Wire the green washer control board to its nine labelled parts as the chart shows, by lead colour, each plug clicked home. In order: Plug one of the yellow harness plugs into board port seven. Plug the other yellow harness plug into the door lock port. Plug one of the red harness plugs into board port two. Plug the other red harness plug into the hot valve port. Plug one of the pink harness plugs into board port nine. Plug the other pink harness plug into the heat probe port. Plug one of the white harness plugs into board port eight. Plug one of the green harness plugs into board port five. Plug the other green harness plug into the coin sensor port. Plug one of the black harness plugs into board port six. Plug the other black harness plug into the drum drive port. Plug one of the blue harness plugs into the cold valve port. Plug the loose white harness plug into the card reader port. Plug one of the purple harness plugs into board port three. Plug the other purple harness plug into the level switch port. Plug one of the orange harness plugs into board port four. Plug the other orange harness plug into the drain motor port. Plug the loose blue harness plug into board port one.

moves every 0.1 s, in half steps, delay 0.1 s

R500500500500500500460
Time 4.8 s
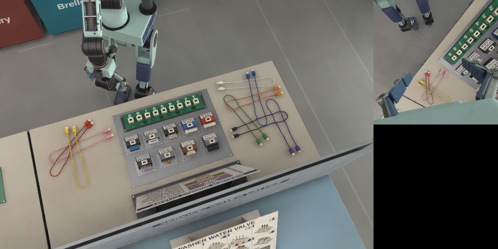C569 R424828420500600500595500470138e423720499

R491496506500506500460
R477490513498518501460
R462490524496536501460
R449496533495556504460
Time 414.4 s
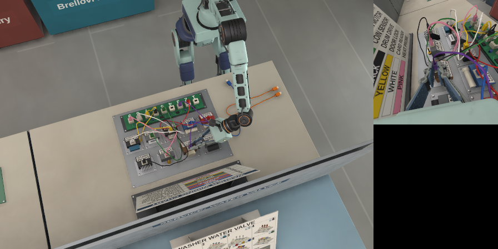C569 R519867363426562476468499595011e554766444

R500524500
R500522500
R499526498
R501530497
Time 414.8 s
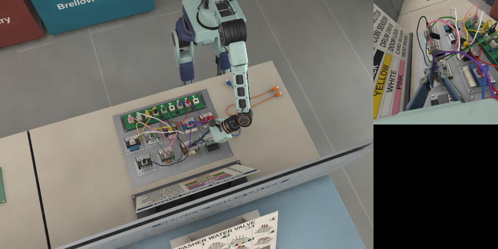C569 R519868363426562476468499595011e554767443

R499534498
R499536498
R500506496502500499500
R499504498503500497500
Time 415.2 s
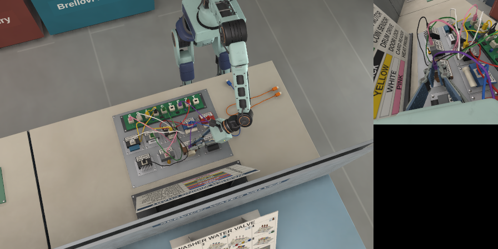C569 R519868363425561475469500595011e554767443

hold
R499506498
hold
hold
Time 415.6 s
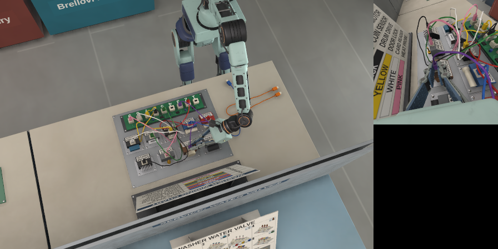C569 R519868363425562476469499595011e554767444

R499502498500500500500
hold
hold
hold
R500500500
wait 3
R500500500500500500513
hold
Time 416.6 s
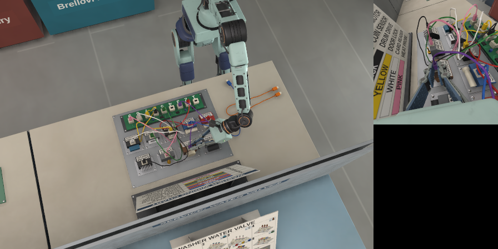C569 R519868363425562476469499595011e554767444

hold
hold
hold
R512492504501498497500
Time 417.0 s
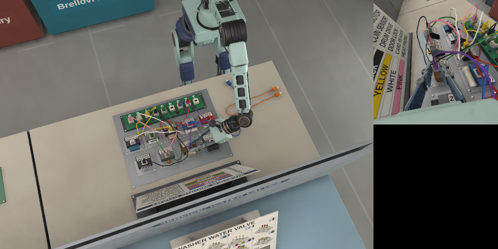C569 R519868363425562476469499595024e554767444

R527482509
R545460516499500498500
R560442521
R566426536500500496500
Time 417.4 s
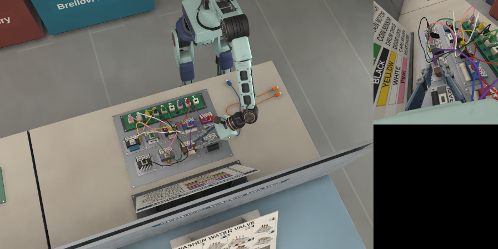C569 R526862365427563476468499595024e556762446

R562418553505500491500
R559420573508498482500
R560436590510498470500
R558452602514498464500
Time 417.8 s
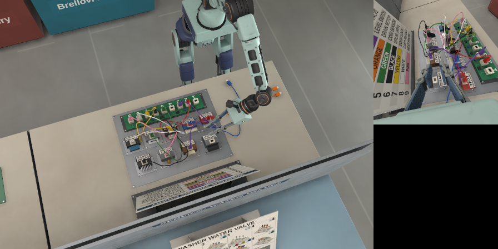C569 R540845378434571476466500594024e557747458

R560464603515498462500
R564474602515498462500
R567478603517498461500
R570484599518498458500
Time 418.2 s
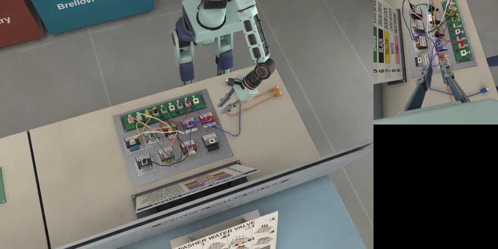C569 R553838401457588483464501593024e549730476

R574490595518498458500
R580496589518496458500
R585500584519496456500
R589506579521496455500
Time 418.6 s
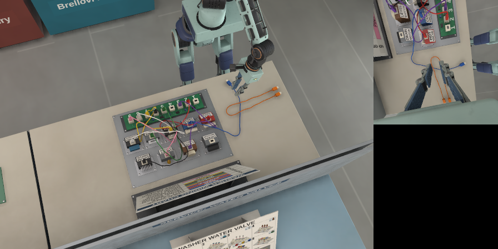C569 R569836421485599493461501592024e545722492

R595512570521496455500
R601522563523496454500e477506485
R601530554522498453500
R600540546522498453500
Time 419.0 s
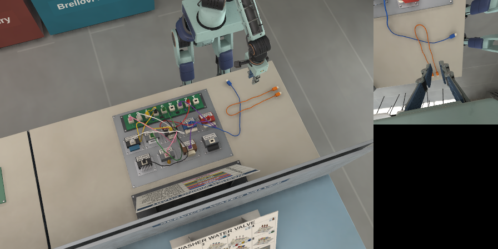C569 R590839436517598508458500591024e542721495

R604548538521496455500
R601564531519496456500
R593578523518498458500
R576584517516498465500
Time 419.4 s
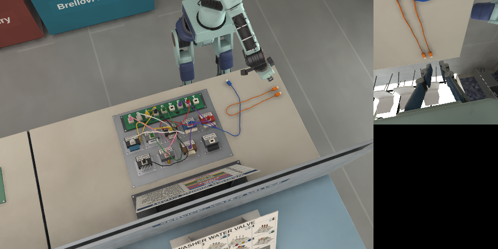C569 R611851444546586523455500589024e536729479

R558584509512498476500
R538576504505500485500
R520566503
R509548501
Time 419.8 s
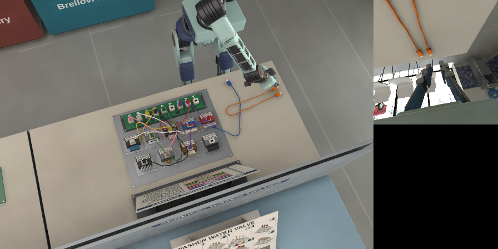C569 R622868447558576530454500589024e531749456

R504532500
R502518499
hold
hold
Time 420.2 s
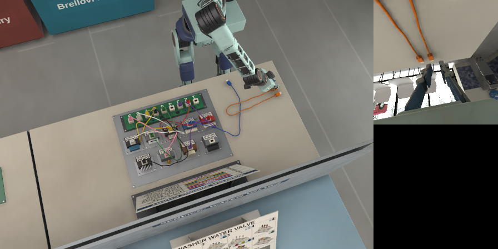C569 R623875447558576530454501589024e531755451

R500500500500500500496
R501502497
R502506495
R503510492
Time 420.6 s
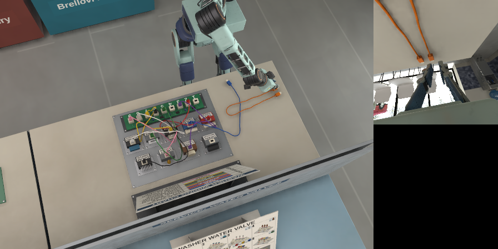C569 R623875447558576529454501589020e531755451

R503510492
R502508495
R502508495
R503508492501502502500
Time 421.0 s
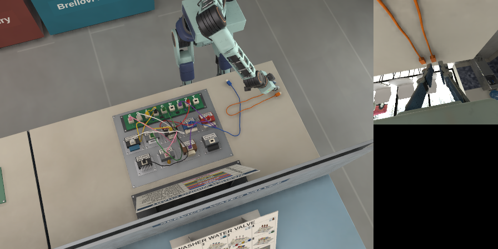C569 R624877445558576530454501589020e532757449

R502510495
R500512500
R500512500
R500510500
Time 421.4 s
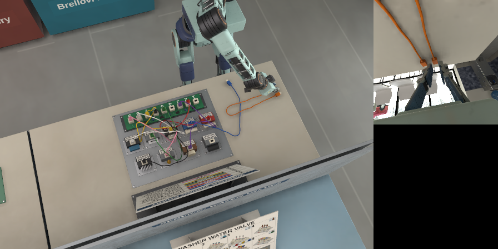C569 R624879444558576530455500589020e533758448

R500510500
R500510500
R500508500
R500506500
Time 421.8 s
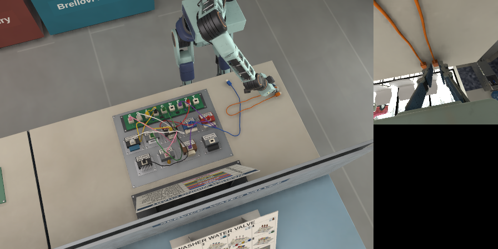C569 R624881444558576529455500589020e533760447

R500506500
R500506500
R500504500
R500504500
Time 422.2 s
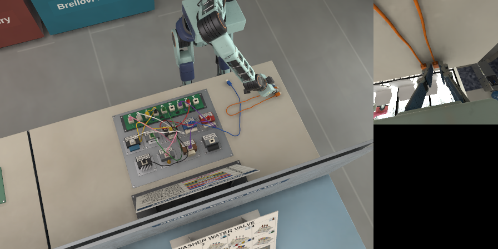C569 R624883444558576530455500589020e533761446

R500504500
R500506500
R500500500
hold
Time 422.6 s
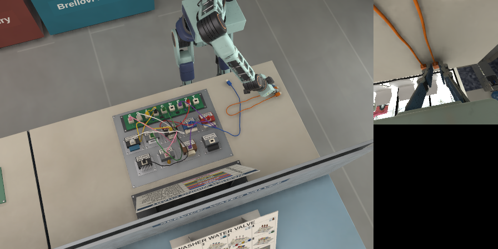C569 R624883444558576529455500589020e533762446

hold
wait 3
R502500499
R503500501500500500480
hold
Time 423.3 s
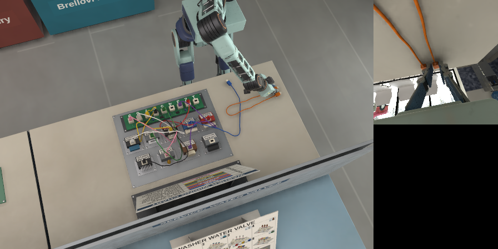C569 R625883444558576529455500589020e533762446

hold
hold
hold
hold
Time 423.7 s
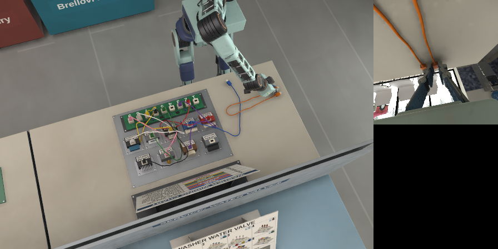C569 R625883445558576529455500589015e533762446

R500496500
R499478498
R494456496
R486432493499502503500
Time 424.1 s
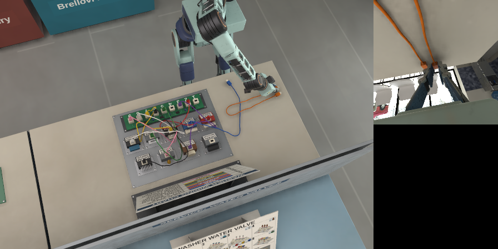C569 R624880444558576529455500589015e533760447

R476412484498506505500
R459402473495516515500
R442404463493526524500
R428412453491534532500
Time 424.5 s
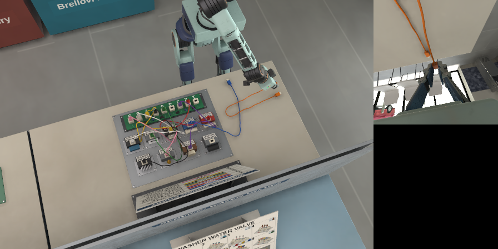C569 R617861439554582521463500593015e532744460

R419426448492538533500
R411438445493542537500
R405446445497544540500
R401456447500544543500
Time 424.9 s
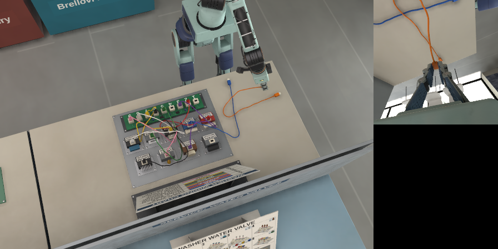C569 R599845428535594502492500600017e539726485

R397466446504544543500
R390476451507546545500
R385484455511546545500
R381490461513546544500
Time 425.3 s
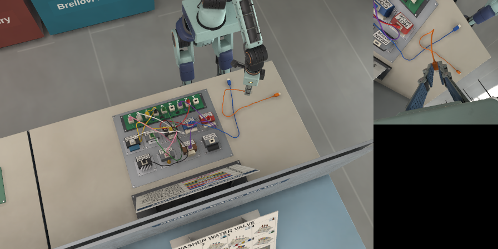C569 R577838418505600500525499597015e545723490

R379498466517546543500
R377506473520546539500
R375512479524546538500
R376518485527544535500
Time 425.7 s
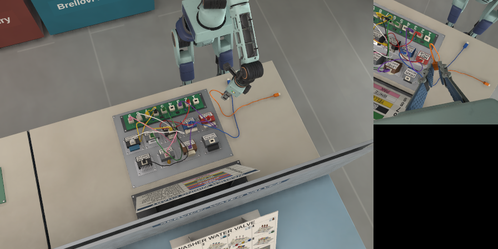C569 R551837412478596516557499582015e547729478

R373526490528544532500
R376534496529542529500
R376540502532540526500
R381548504533538523500
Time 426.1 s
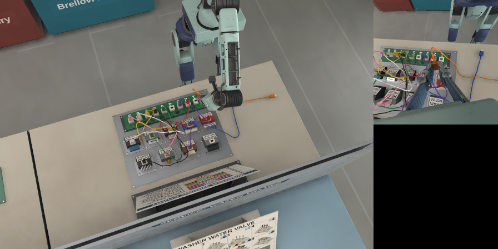C569 R524843410468583545581499559015e544743460

R386558506532538520500
R407564509525530514500
R428566509519522510500
R453560506511512506500
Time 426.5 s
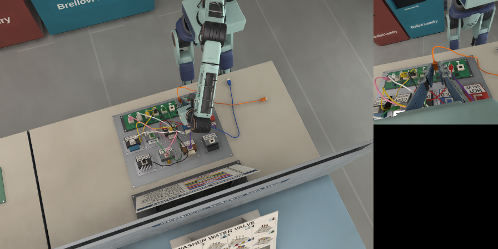C569 R502855411474567569593499536015e535768443

R471554503506506504500
R486540501
R494526502
R498512501
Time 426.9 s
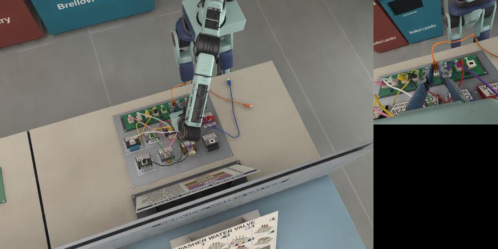C569 R496865412475563573595500532015e531782438

hold
hold
hold
R500500500
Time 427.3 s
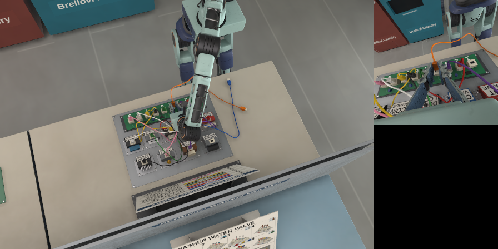C569 R496866412475564573595500532015e530782438

hold
hold
R509490505
R520478512
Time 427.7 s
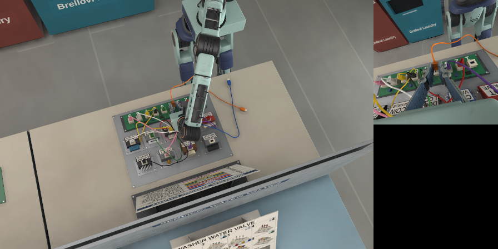C569 R496866412475564573595500532015e530782438

R533466519
R544458523497500499500
R554452528492500497500
R562452531488500496500
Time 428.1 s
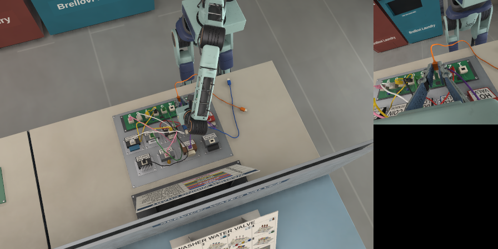C569 R504858416475565572595501533015e534772441

R566456532483498496500
R572462529481498495500
R576470528476498493500
R577478525471498492500
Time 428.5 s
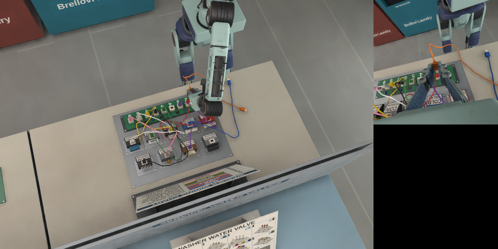C569 R519850423476575561594502534015e540751453

R582486521467498492500
R584494516464498491500
R583506508462498491500
R580516501462498491500
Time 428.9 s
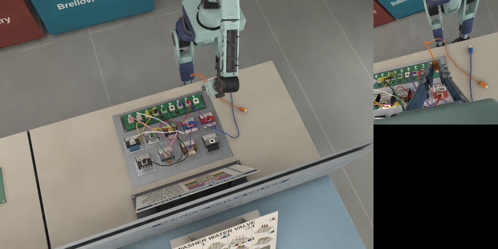C569 R536848428480590539593506535015e546735470

R579526492462498491500
R571532485464498491500
R565540474465498493500
R559544466467498494500
